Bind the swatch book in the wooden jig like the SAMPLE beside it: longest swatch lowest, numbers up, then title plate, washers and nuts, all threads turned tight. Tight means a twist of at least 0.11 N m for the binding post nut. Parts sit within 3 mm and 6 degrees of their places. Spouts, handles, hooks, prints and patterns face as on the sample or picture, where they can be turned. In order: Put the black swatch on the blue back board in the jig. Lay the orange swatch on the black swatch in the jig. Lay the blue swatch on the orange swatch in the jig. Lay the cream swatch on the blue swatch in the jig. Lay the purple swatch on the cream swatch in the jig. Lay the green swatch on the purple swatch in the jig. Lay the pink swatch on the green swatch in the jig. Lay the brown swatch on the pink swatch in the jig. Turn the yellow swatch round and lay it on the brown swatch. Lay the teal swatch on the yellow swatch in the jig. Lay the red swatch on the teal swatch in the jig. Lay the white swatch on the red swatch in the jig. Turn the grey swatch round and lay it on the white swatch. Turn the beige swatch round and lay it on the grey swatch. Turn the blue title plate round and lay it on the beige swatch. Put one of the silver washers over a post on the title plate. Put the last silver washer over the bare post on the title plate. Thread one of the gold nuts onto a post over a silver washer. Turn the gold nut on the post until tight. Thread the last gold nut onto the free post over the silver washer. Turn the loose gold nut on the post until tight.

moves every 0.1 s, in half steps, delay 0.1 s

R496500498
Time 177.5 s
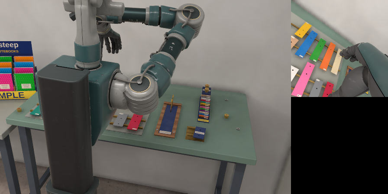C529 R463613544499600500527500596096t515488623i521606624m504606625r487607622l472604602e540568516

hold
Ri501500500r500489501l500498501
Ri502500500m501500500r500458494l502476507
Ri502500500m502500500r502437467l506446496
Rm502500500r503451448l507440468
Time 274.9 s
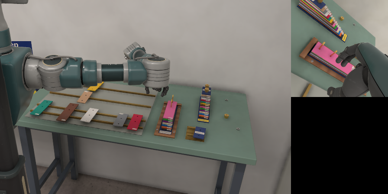C529 R513667568502600502598499480054t515512625i523581626m507581626r490540566l479539559e512606494

R392512488
R394512487497498501500
R394512487
R394514489
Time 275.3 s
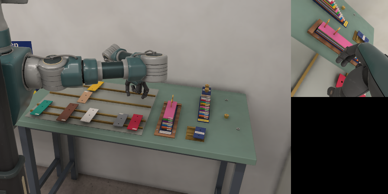C529 R490670566502600501598499481054t515512625i523581626m507581626r490540566l479539559e510605503

R394512489
R394512489e469462578
R394512487e461458586
R395510490e457480584
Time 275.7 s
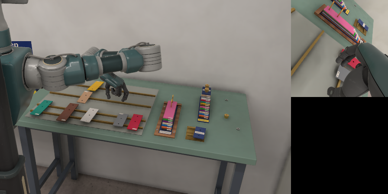C529 R467673563501600501598499481054t515512625i523581626m507581626r490540566l479539559e503600521

R394514487e450490585
R394512489e438484589
R394512489499498502500e425478588
R394512489e418476584
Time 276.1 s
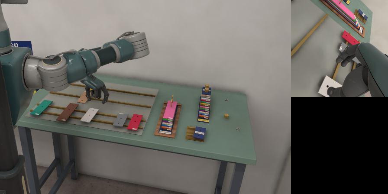C529 R444676560501600501598499481054t515512625i523581626m507581626r490540566l479539559e489597541

R394510489499500502500e415494577
R398510489e412496567
R409512489e408488556
R430508491
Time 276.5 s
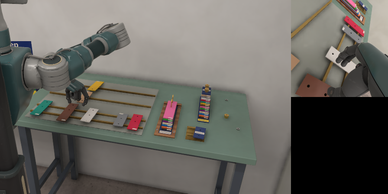C529 R423679558501600501598499481054t515512625i523581626m507581626r490540566l479539559e468594557

R453504493499500502500
R478502495
hold
hold
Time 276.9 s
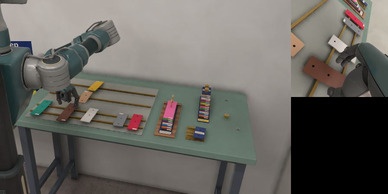C529 R417679557500600500598500481054t515512625i523581626m507581626r490540566l479539559e463595559

hold
R498510499
R501522498499500497500
R502528496
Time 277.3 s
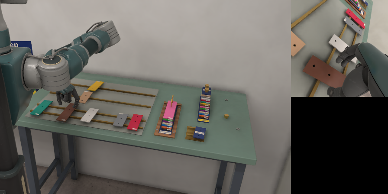C529 R417682557500600500598500481054t515512625i523581626m507581626r490540566l479539559e462597560

R502528496499498497500
R499526497
R499522497501500498500
R499512497
